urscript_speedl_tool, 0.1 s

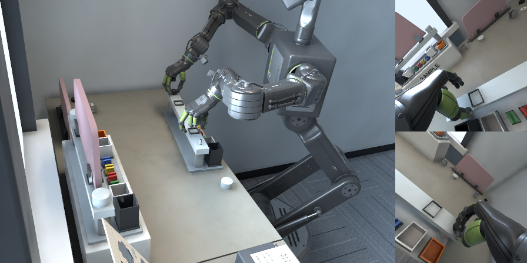R -26 752 1519, 0 100 0, -92 0 -39, 21, tips 15 30 124, 24 65 125, 6 65 125, -10 40 62, -21 40 56. L 60 739 1202, 1 100 0, 93 -1 37, 58, tips 15 -10 125, 23 -83 126, 6 -83 126, -10 -40 66, -22 -39 59. Base. Camera 879, 5 53 85, 99 -10 0

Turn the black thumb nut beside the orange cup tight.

speedl(in_tool([0.000, 0.000, 0.000, 0.00, 0.00, 0.00]), a=5) # right
rq_move(240) # right
set_thumb([0.000, 0.000, 0.000]) # right
set_index([0.000, 0.000, 0.000]) # right
set_middle([0.000, 0.000, 0.000]) # right
set_ring([0.001, 0.000, -0.017]) # right
set_little([0.000, 0.000, 0.000]) # right
speedl(in_tool([0.000, 0.000, 0.000, 0.00, 0.00, 0.00]), a=5) # left
rq_move(102) # left
set_thumb([0.000, 0.000, 0.000]) # left
set_index([0.000, 0.000, 0.000]) # left
set_middle([0.000, 0.000, 0.000]) # left
set_ring([0.000, 0.000, 0.000]) # left
set_little([0.000, 0.000, 0.000]) # left
set_base([0.000, 0.000, 0.00])
